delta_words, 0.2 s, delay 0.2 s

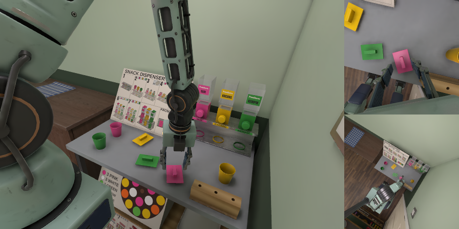R 33 442 448, -2 98 17, 100 1 4, 62. Base. Camera 506, 2 48 88, 100 -5 0

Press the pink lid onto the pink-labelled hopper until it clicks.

R right 2 down 28 away 4 tipaway 0 close 28
